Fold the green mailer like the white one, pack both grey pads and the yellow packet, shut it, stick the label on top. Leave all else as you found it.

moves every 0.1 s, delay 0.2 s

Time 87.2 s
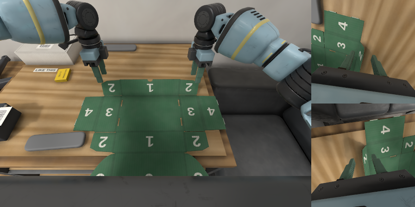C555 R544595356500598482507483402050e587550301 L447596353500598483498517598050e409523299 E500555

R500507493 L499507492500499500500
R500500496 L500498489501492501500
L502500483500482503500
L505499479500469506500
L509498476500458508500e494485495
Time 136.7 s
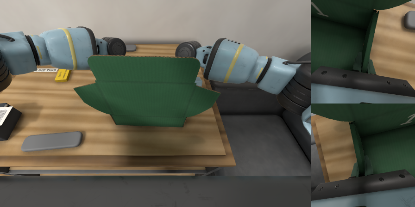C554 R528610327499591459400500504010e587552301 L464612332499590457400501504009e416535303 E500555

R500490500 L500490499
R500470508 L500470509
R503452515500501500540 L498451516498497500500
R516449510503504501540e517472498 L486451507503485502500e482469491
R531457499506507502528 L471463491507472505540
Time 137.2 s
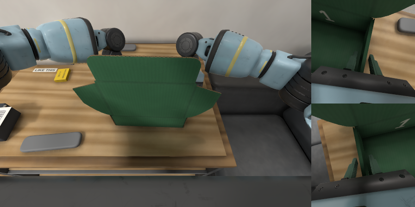C555 R528601329499590457400500504041e587549301 L464603333500588452400501502033e417534302 E500555

R543471487508510503500 L462478477508465505540
R548484479509511503500 L459492468508464504540
R552492476509511503500 L458499464506463503500e432491449
R553494475508510504500 L457500463505462501500e437494441
R554494473508511504500 L456500462504461499500
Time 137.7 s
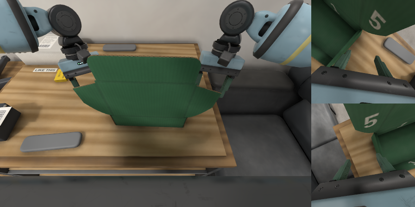C555 R548584324489595472402494519076e609539292 L447589324516594468414497449077e392520289 E500555

R552493473508511504500 L457500462502461498500
R550493475507510504500 L458501463500463496500
R547494478507510504500 L461501465500465495500
R539495482506508504500 L462506466499465493500
R530496486504506503500 L462513467497465492500
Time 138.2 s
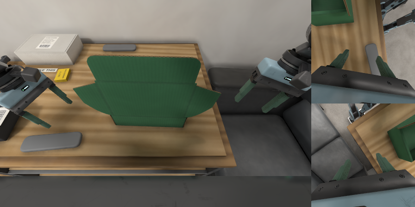C555 R577580310477597490409482536076e638538261 L424588304534594492469503405081e361525252 E500555

R517498492 L472521477497476494500
R506500497500501500500 L487526490499490498500
L497519499
L500508500
hold
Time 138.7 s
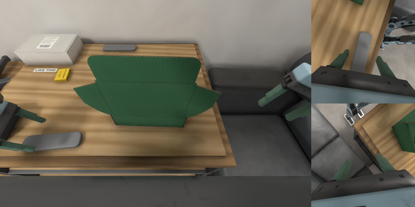C555 R588578305473596498412477542076e645537243 L411597292543590507512502401081e355543220 E500555

hold
hold
hold
hold
L499500500
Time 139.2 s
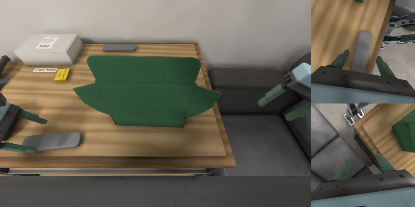C555 R588579305473596498412477542076e645537243 L411598292543590506511502401081e355543219 E500555

R499500500
hold
hold
L500514500
L499527500
L498533500
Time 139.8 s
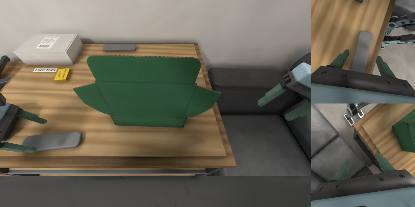C555 R587579305473596498412477542076e645537243 L411598292543590506511502401081e355543219 E500555

L498532500
L499525500500501500500
L500516500
L500508500
hold
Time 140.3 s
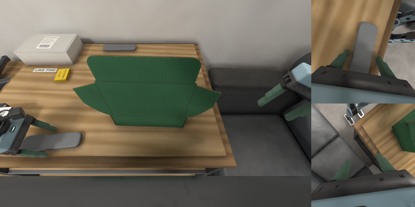C555 R587579305473596498412477542076e645537243 L410613292543590506511501401081e355541223 E500555

L500503500500499500460
L500503500500499500460
L500503501501500500460
L500503502501500501460
L500503502501500501490
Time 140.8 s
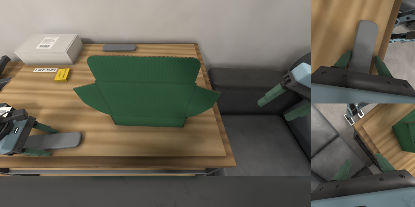C555 R587579305473596498412477542076e645537243 L410615292543590505511500401061e355541224 E500555

L500502502501500500490
L500499502501500500490
L500494501
L500482500
L500467500
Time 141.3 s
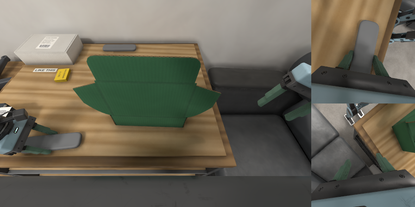C555 R587579305473596497412477542076e645537243 L410615292543590505510500401057e355541224 E500555

L501469500
L500485500
hold
L500500500
hold
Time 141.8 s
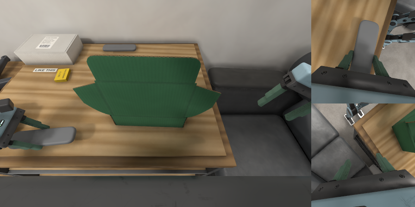C555 R587579305473596498412477542076e645537243 L410603292543590505510501401057e355541221 E500555

L501486501
L501463503
L505455514
L511464533500501500500
L516479548500502500500
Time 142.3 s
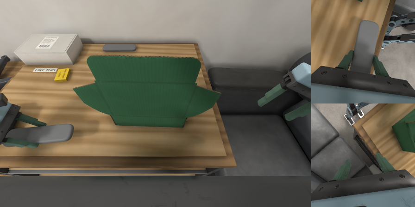C555 R587579305473596497412477542076e645537243 L410596293543590505510501401057e355541220 E500555

L519491554500502500500
L520498555501502500500
L519499555
L523499552501501500500
L530500548501502500500
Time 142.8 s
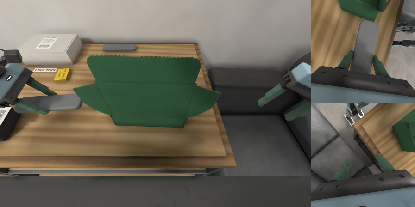C555 R587579305474596497412477542076e645537243 L419585317543590503507501400057e359530247 E500555

L540500538501502500500e529491545
L549500523e528491538
L555499509501501500500e525492530
L558500499501502500500e524494526
L558500494500502500500e525493524
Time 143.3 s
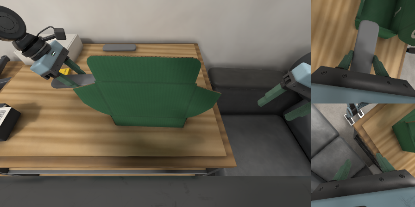C555 R587579305474596497412477542076e645537243 L438585339543590503504501400057e373525273 E500555

L558500492500502500500e527494524
L558499492e529493523
L558500492500502499500e533492523
Re501498499 L555500492500502499500
L553500492500502500500
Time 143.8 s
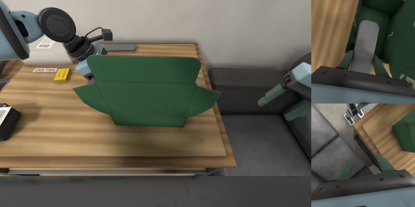C555 R587579305474596498412477542076e645537243 L470585337543590502501501400057e388521287 E500555

L545499494
L532501495500501500500
L518500498
L507499499
hold
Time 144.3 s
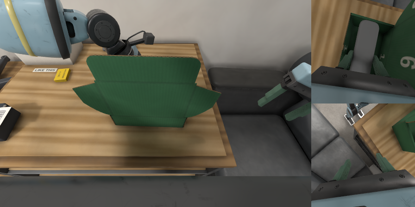C555 R587578305473596497412477542076e645536243 L495585333543590500498501400057e406518297 E500555

hold
hold
hold
L499516499
L498533499
L498541498e502517504
